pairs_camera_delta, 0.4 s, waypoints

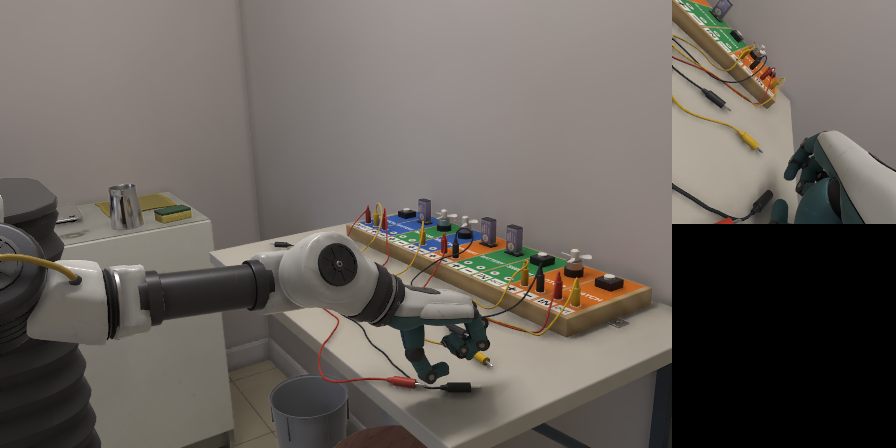R 148 173 710, 40 89 22, 85 -45 28, 11, tips 18 28 107, 18 66 108, 6 43 74, -10 40 66, -22 40 59. Base. Camera 1261, -5 -96 -28

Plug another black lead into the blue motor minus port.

position x=-6 y=+0 z=-1 rotation rx=+18.2 ry=+33.0 rz=+10.3 grip=-1 thumb thumb_x=+0 thumb_y=-1 thumb_z=+1 index index_x=+0 index_y=+1 index_z=+0 middle middle_x=+0 middle_y=+0 middle_z=+0 ring ring_x=+0 ring_y=+0 ring_z=+0 little little_x=+1 little_y=-1 little_z=+0 | base forward=+0 left=+0 turn_left=+0.0
